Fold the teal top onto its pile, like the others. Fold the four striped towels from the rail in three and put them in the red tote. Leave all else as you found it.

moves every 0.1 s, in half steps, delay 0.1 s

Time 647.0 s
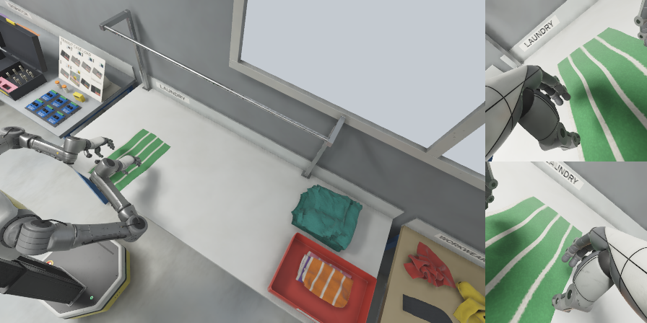C557 R374848449502600507555493583058t512513634i525588635m507588635r489589631e404823351 L334848476505600504445506417059t512486634i525412635m506412635r489411631e230808465

R490542487492506502500 L496542490494504506500e503512493
R491534489494504501500 L498534492496504505500e501508495
R492526491496504500500 L499526494e502506496
R496514493 L500514496498502501500e503504498
hold
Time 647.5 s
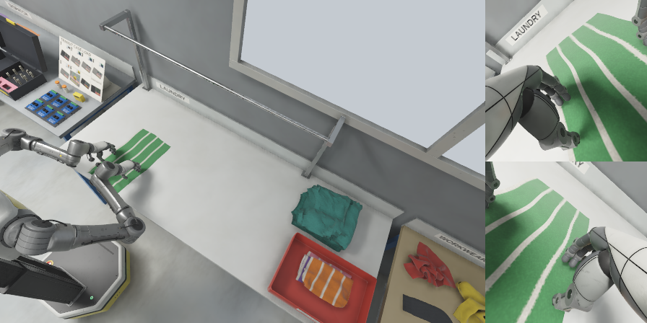C557 R372858447500600501558499581057t513514634i525588635m507588635r489588631e400827350 L334858474501600501442501419057t513486634i525412635m506412635r489412631e230810464

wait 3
R499498498
R499500498 L499500498
R499502498 L499504498
R499504498 L499506498
R499504498 L499508498
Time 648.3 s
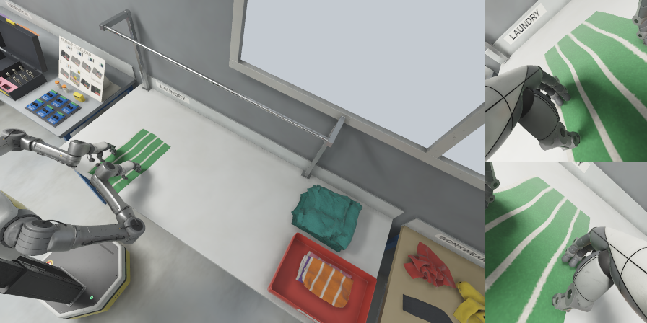C557 R372859446500600501558499581057t513514634i525588635m507588635r489588631e400827350 L333859474500600500442500419057t513486634i525412635m506412635r489412631e230811464

R499506498 L501508497
R501506497 L501506497
R501506497 L499506498
R499504498t500501500i500498500m500498500r500498500 L498506497t500498500i500502500m500502500r500502500
R499502498t501505500i500495500m500495500r500495500 L498506497t501495500i500505500m500505500r500505500
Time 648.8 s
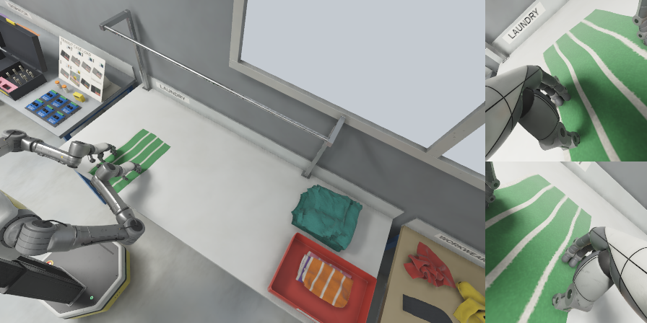C557 R372861446500600501559499581057t513514634i525588635m507588635r489588631e400828349 L334861474501600500442501419057t513486634i525412635m506413635r489412631e230812463

Ri500495500r500495500 L497508499i500505500
R500500500i500495500m500495500r500495500 L497508499i500505500m500505500r500505500
R500504500t501504500i500495500m500495500r500495500 Lt501495500i500505500m500505500r500505500
R500506500i500495500m500495500r500495500 Li500505500r500505500
R499508498t501504500i500495500m500495500r500495500 L499506498i500505500m500504500r500505500
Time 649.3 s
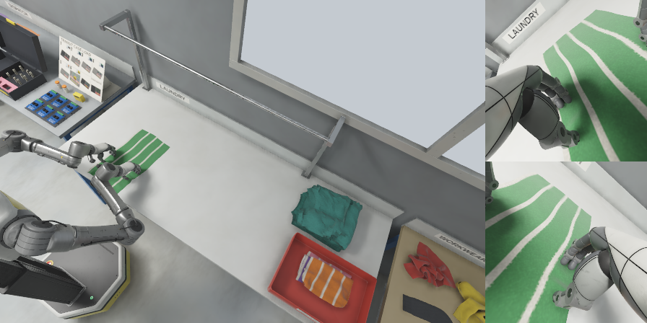C557 R372861446500600501559499581046t513518634i525580635m507580635r489580631e400828349 L334861474501600500442501419047t513483634i525420635m506419635r489420631e230812463

Rt501505500i500495500m500495500r500495500 Lt501495500i500504500m500504500r500505500
R500506500i500495500m500495500r500495500 Lt501495500i500505500m500504500r500505500
Rt501505500i500495500m500496500r500495500 Lt501495500m500504500r500505500
Rt501505500i500495500m500496500r500495500 Lt501495500i500505500m500504500r500505500
Rt501506500i500495500m500496500r500495500 Lt501494500i500505500m500504500r500505500
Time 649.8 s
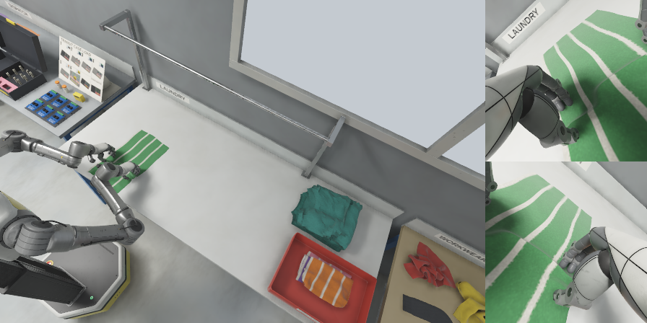C557 R372861446500600501558499581036t514521634i525572635m507573635r489572631e399828349 L334861474501600500442501419038t514479634i525426635m506425635r489427631e230812463

Ri500495500m500496500r500495500 Lm500504500r500505500
R501504497t501506500i500495500m500496500r500495500 Lt501494500i500505500m500504500r500505500
Rt501506500i500495500m500496500r500495500 Lt501494500i500505500m500504500r500505500
R500506500t501506500i500495500m500496500r500495500 Lt501494500i500505500m500504500r500505500
Rt501506500i500495500m500496500r500495500 L497506499t501493500i500505500m500504501r500505500
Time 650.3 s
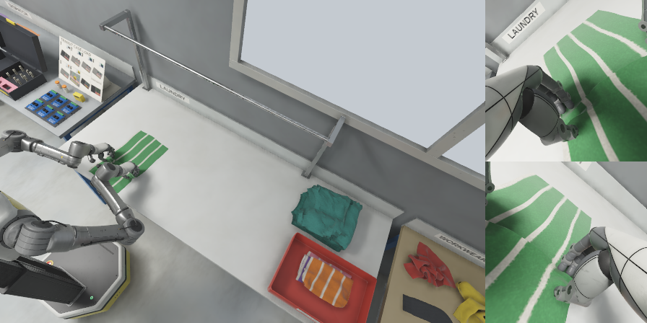C557 R372861446500600501559499581024t515526634i525565636m507567635r489565631e400828349 L334861474501600500442500419026t514474635i525433635m506432635r489435631e230812463

Rt501506500i500495500m500496500r500495500 Lt501493500i500505500m500504501r500505500
R501506497t501507500i500494500m500496500r500495500 Lt501493500i500505500m500505500r500505500
Rt501507500i500494500m500496500r500495500 Lt501493500i500505500m500505500r500505500
Rt501507500i500494500m500496501r500495500 Lt501493500i500505500m500505500r500505500
Rt501507500i500494499m500495500r500494500 Lt501492500i500506500m500505500r500505500
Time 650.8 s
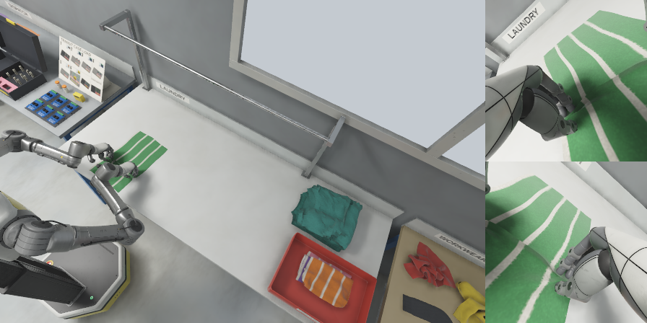C557 R372861446500600501559499581009t516534635i525557636m507561635r489557632e399828349 L334861474501600500442500419011t516467635i525440636m506439635r489443631e230812463

Rt501507500i500494499m500495500 Lt501492500i500506500m500505500r500505500
R500506500t501508500m500494500 Lt501492499i500506499m500505500
Rt501503499i499497499m500494500 L498506501t501492499i499506499m500506500
R501506497t502512497i498494498m500496498 Li499503499m500501499
R501506497t504530489i495486494m499492495 Lt503478493i496511496m500505497
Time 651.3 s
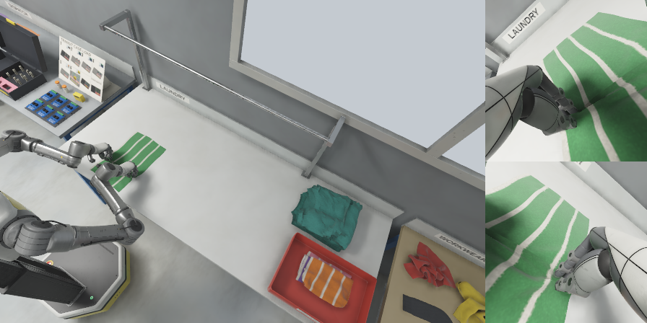C557 R372861447500600501559499581002t516536636i526553635m507555637r489552632e399828349 L334861474501600500442500419001t516462636i526445636m506446636r489449631e230812463

Rt506544479i493479489m499489493 Lt505461483i494520491m499510494
Rt507548474i493475486m499487492 L497508499t507452473i493526486m499514492
R501506497t507546475i495474486m499488493 Lt507453474
Rt506545475 Lt507454474
R501506497t506544476i492476487 Lt507454475
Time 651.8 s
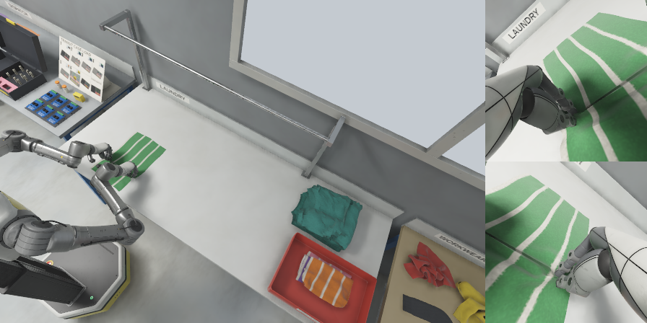C557 R372861446500600501558499581000t517540635i526553635m502553634r489550631e399828349 L334861474501600500442501419000t517459635i525446636m503446635r489449631e230812463

Rt506544476 Lt507454474m503513493
Rt506544476 L497508499t507455474
R502508499t506544476 Lt507455474
Rt506544476 Lt506455474
Rt506544476 L498510501t506455475
R502506499t506544476 Lt506455475
Rt506544476 Lt506455475
Rt506544476 L497508499t506455475
Rt506544476 Lt506455475
R501508497t506544476 Lt506455475
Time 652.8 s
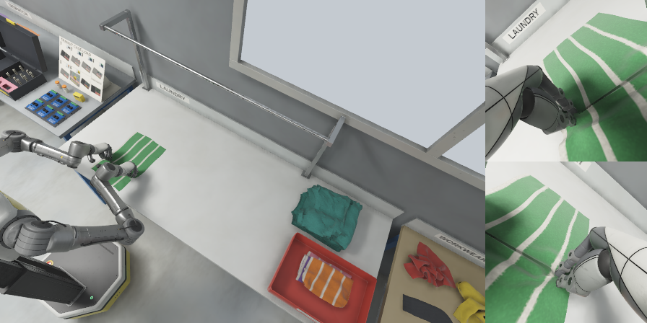C557 R372861447500600501558499581000t517541635i526553635m502553634r489550631e399828349 L334861474501600500442501419000t517459635i525445636m502446635r489450631e230812463

Rt506544476 Lt506455475
Rt506544476 Lt506455475
Rt506544475 Lt506455475
Rt506544475 Lt506455475
Rt506544476 Lt506455475
R502504499t506544476 L498506501t506455475
R502494499t506544476 L498496501503498501500t506455475
R503482501502498499500t506544475 L498482501t506455475
R504468502t506543475 L500468500503500498500t506455475
R503460501503498498500t506543476 L500458500502500496500t506455475
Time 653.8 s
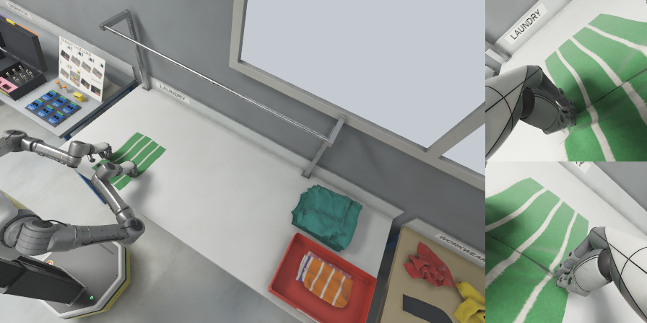C557 R372859447500600502558498582000t517541635i526554636m502553634r489550631e400828349 L334859474501600501442502418000t517459635i525445636m502446635r489451631e230812463

R502458499t506543476 L500458500502498496500t506455475
R503460501503498498500t506543476 L500460500503498498500t506455475
R504468502t506543476 L500468500t506455475
R501476502t506543476 L500474500502500499500t506455475e504484510
R500486500t506543476 L499484498t506455475
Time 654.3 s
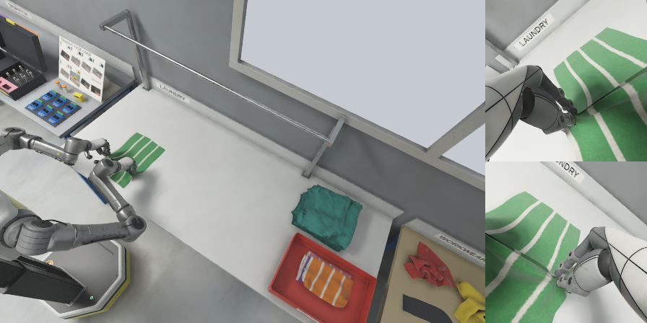C557 R373849448501600504557496582000t517541635i526554636m502553634r489550631e402825351 L334849475503600503443505418000t517459635i525445636m502446635r489451631e230809465

Rt506543476 Lt506455475
R499498498t506543476 Lt506455475
Rt506543476 Lt506455475
Rt506543476 Lt506455475
R501496497502500499500t506543476 L500496500t506455475
R503482501506498499500t506543476e510490501 L501482502502498496500t506455475
R505466504508498498500t506543476e514484503 L501466502506498494500t506455475
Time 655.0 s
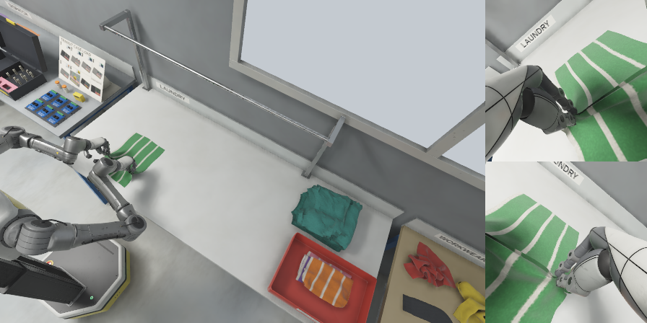C557 R373847448502600505557495582000t517541635i526554636m502553634r489550631e402825352 L334847475504600504443505418000t517459635i526445636m502446635r489451631e230808466

R504454507511496495500t506543476 L501452502506498491500t506455475
R505446509514496496500t506543476 L502446503508498490500t506455475
R505442509514496496500t506543476 L503444505510496489500t506455475
R505440509514496496500t506543476 L504440507510496489500t506455475
R506438510516496495500t506543476 L504436507510498489500t506455475e502480511
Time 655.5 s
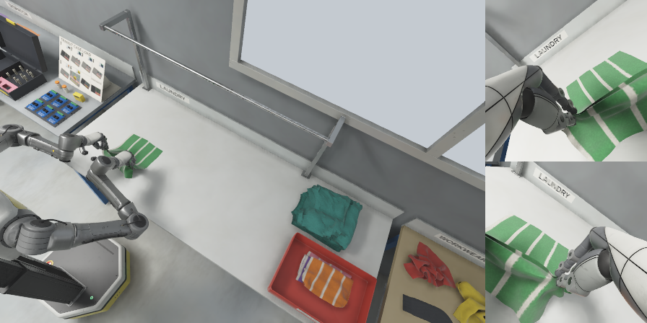C557 R375834451505599516553484583000t517542635i526554636m502553634r489550631e405821353 L335834477513599511447516417000t517459635i526445636m502446635r489451631e229805467

R509434511517496494500t506543476 L504434507512498488500t506455475e503478512
R511430514517496494500t506543476 L506430510513498487500t506455475e505480511
R512428516519498493500t506543476 L508426514515500486500t506455475e505480511
R513420520520498490500t506543476e517470516 L513422520517500485500t506455475e506474513
R514418522522498489500t506543476e516468518 L515418524519500486500t506455475
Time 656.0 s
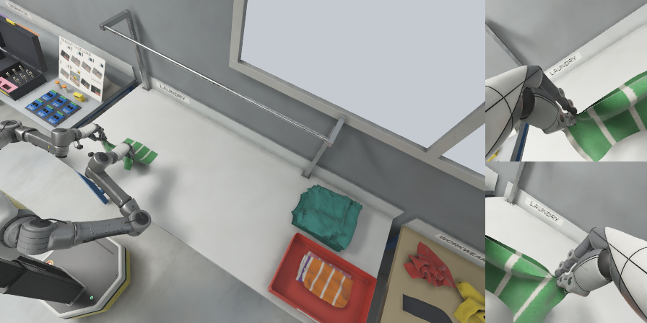C557 R378816456510594532549468581000t517542635i526554636m502553634r489550631e409816355 L338816481524594523451532419000t517459635i526445636m502446635r489451631e230800470

R515414524523500488500t506543476e515472517 L515414524521502485500t506456475
R514414519523500488500t506543476e510474517 L513414520521502485500t506456475
R508416514523500488500t506543476e509474515 L509416515521502485500t506456475
R504420507522500489500t506543476e510476513 L505418509522502486500t506456475
R500420500522500489500t506543476e510476513 L499420498520500487500t506456475
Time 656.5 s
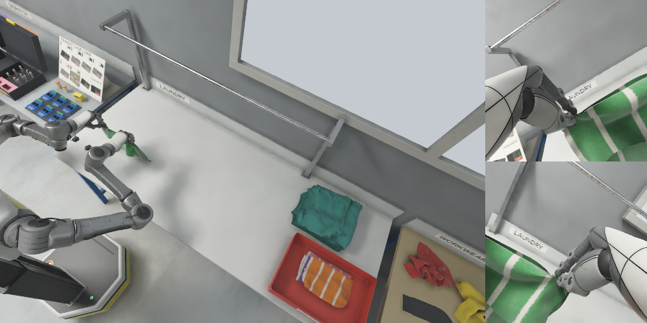C557 R382793462519584550544447572000t517542635i526554636m502553634r489550631e412807360 L342793487536585539455552428000t517458635i526445636m502446635r489451631e231792473

R496418493522500489500t506543476 L495418491519500489500t506456475
R493418485520500487500t506543476 L494418487519500489500t506456475
R491418482519500489500t506543476 L492418484520500487500t506456475
R490422483519500489500t506543476e508472514 L490422483519500489500t506456475e505474509
R491428485517500490500t506543476e508472514 L490430483517500490500t506456475e502472508
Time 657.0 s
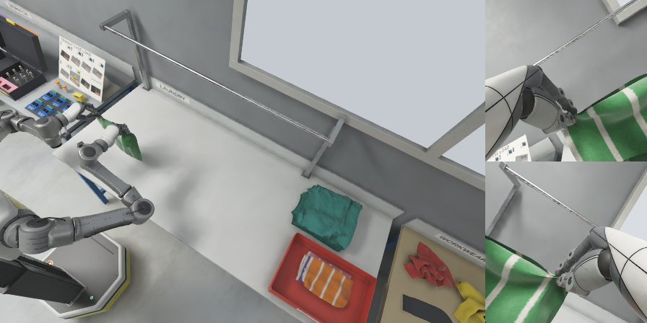C557 R381771461527572564538431561000t517542635i526554636m502553634r489550631e414801364 L341771485545572553462569438000t517458635i526445636m502446635r489451631e233786475

R492440486514500492500t506543476e506476510 L491440485514500492500t506456475e504478507
R493454488510500494500t506543476 L493456488510500494500t506456475e505486504
R496476493507500496500t506543476 L496474493507500496500t506456475e499492503
R498492497t506543476 Lt506456475
Rt506543476 Lt506456475
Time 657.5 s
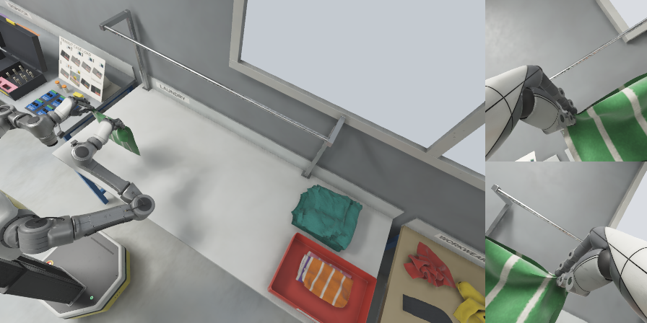C557 R379760459531563571533423554000t517542635i526554636m502553634r489550631e415796367 L339759483549564559466577445000t517458635i526445636m502446635r489451631e234781477

Rt506543476 Lt506456475
Rt506543476 Lt506456475
Rt506543476 Lt506456475
Rt506543476 Lt506456475
Rt506543476 Lt506456475
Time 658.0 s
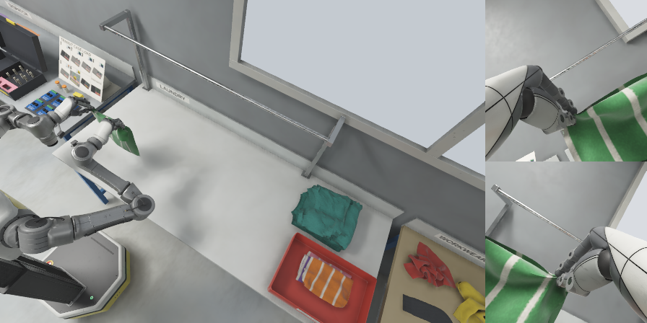C557 R379760459531563571533423554000t517542635i526554636m502553634r489550631e415796367 L339760483549564559466577445000t517458635i526445636m502446635r489451631e234781477

Rt506543476 Lt506456475
Rt506543476 Lt506456475
Rt506543476 Lt506456475
Rt506543476 Lt506456475
Rt506543476 Lt506456475
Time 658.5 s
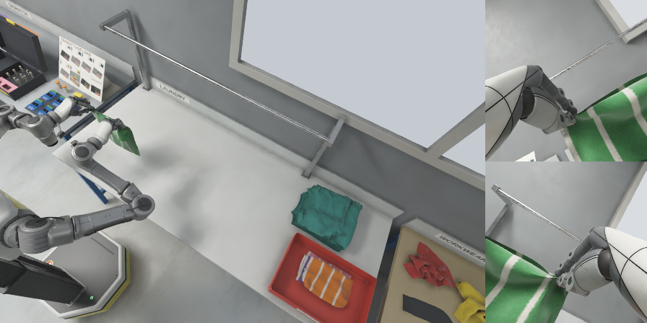C557 R379760459531563571533423554000t517542634i526554636m502553634r489550631e415796367 L340760483549564559466577445000t517458635i526445636m502446635r489451631e234781477

Rt506543476 Lt506456475
Rt506543476 Lt506456475
Rt506543476 Lt506456475
Rt506543476 Lt506456475
Rt506543476 Lt506456475
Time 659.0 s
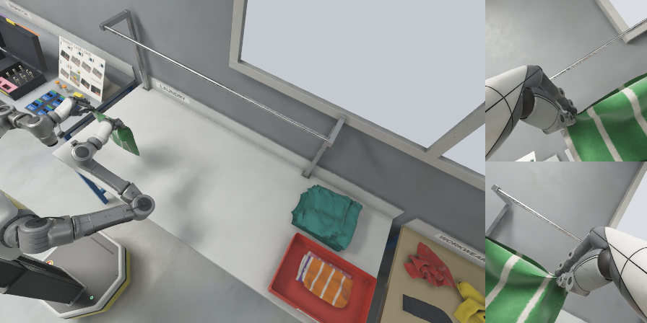C557 R379760459531563571533423554000t517542635i526554636m502553634r489550631e415796367 L340760483549564559466577445000t517458635i526445636m502446635r489451631e234781477

Rt506543476 Lt506456475
Rt506543476 Lt506456475
Rt506543476 Lt506456475
Rt506543476 Lt506456475
Rt506543476 Lt506456475 B500498500
Rt506543476 Lt506456475 B500495500
Rt506543476 Lt506456475 B500491500
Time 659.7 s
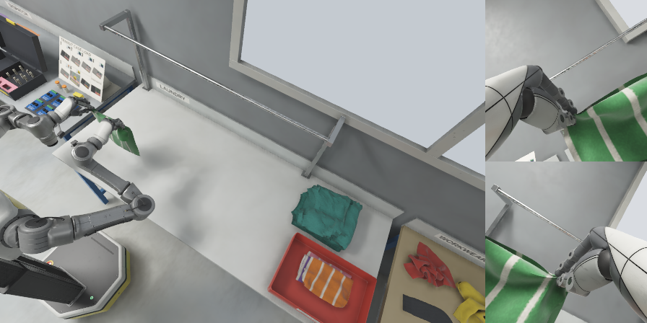C557 R379760459531563571533423554000t517542634i526554636m502553634r489550631e416796367 L340760483549564559466577445000t517458635i526445636m502446635r489451631e234781477

Rt506543476 Lt506456475 B500487500
Rt506543476 Lt506456475 B500483500
Rt506543476 Lt506456475 B500479500
Rt506543476 Lt506456475 B499475501
Rt506543476 Lt506456475 B499471501
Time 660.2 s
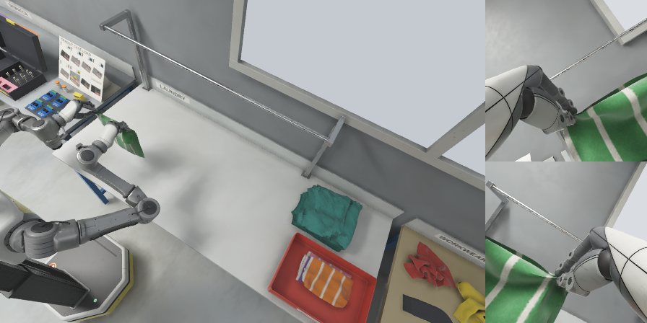C557 R387760454531563571533423554000t517542634i526554636m502553634r489550631e422796363 L347760479549564559466577445000t517458635i526445636m502446635r489451631e241781473

Rt506543476 Lt506456475 B500468500
Rt506543476 Lt506456475 B500465500
Rt506543476 Lt506456475 B500461501
R502498496t506543476 Lt506456475 B500457501
Rt506543476 Lt506456475 B500454500
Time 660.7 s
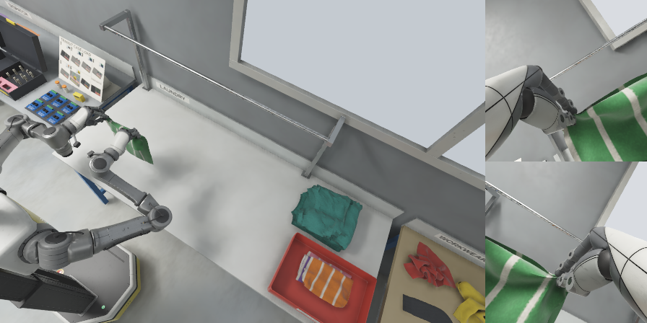C557 R402760445531563571533423555000t517542634i526554636m502553634r489550631e437796354 L362760469549564559466577445000t517458635i526445636m502446635r489451631e255781463

Rt506543476 Lt506456475 B499451500
Rt506543476 Lt506456475 B499448501
Rt506543476 Lt506456475 B499445501
Rt506543476 Lt506456475i492526486 B500443501
Rt506543476 Lt506456475 B500440501
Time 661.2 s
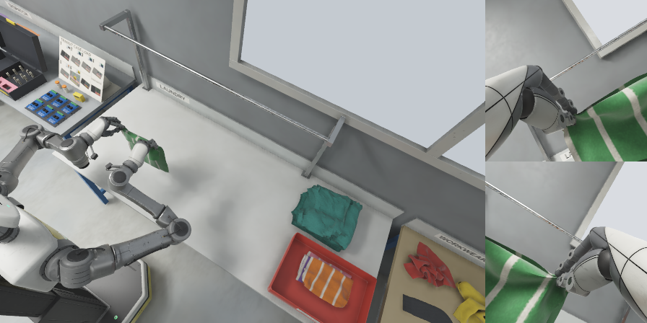C557 R425759430531563571533423555000t517542634i526554636m502553634r489550631e459796340 L385760454549564560466577445000t517458635i526445636m502446635r489451631e277781449

Rt506543476 Lt506456475 B500437500
Rt506543476 Lt506456475 B499435500
Rt506543476 Lt506456475 B499433501
Rt506543476 Lt506456475 B499432501
Rt506543476 Lt506456475 B500430501
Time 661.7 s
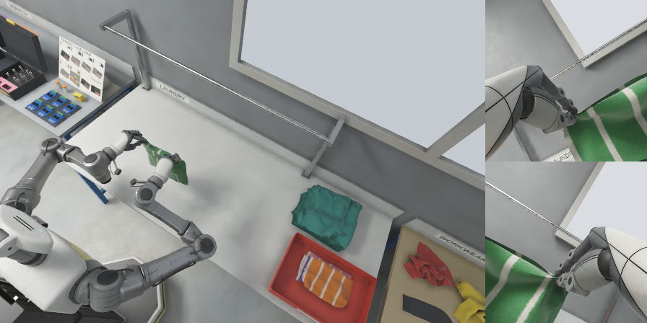C557 R454760412530563571533423555000t517542634i526554636m502553634r489550631e488796322 L414760436548564560467577445000t517458635i526445636m502446635r489451631e305781431

Rt506543476 Lt506456475 B500428501
Rt506543476 Lt506456475 B499426501
Rt506543476 Lt506456475 B499425501
Rt506543476 Lt506456475 B499425501
Rt506543476 Lt506456475 B499423501
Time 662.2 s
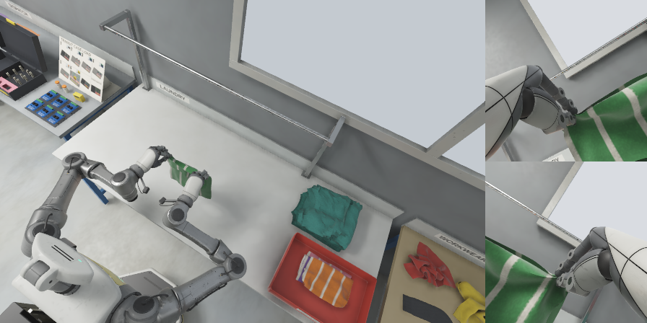C557 R487760392530563571533423555000t517542634i526554636m502553634r489550631e520796302 L447760416548564560467577445000t517458635i526445636m502446635r489451631e338781411

Rt506543476 Lt506456475 B500422501
Rt506543476 Lt506456475 B500422501
Rt506543476 Lt506456475 B499422501
Rt506543476 Lt506456475 B499422501
Rt506543476 Lt506456475 B500422500
